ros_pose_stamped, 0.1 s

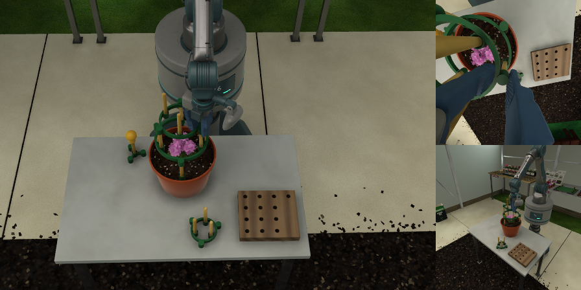R 460 -189 340, 0 0 -100, 80 60 0, 23. Base. Camera 1368 -579 1657, -52 25 -82, 41 91 2
pose: {position: {x: 0.4599, y: -0.1889, z: 0.3402}, orientation: {x: 0.445, y: 0.896, z: 0.000, w: 0.001}}
gripper: {position: 0.0235}
base: {forward: 0.0000, left: 0.0000, turn_left: 0.000}

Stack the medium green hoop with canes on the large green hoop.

pose: {position: {x: 0.4596, y: -0.1892, z: 0.3370}, orientation: {x: 0.445, y: 0.895, z: 0.002, w: 0.003}}
gripper: {position: 0.0000}
base: {forward: -0.0001, left: -0.0002, turn_left: 0.000}
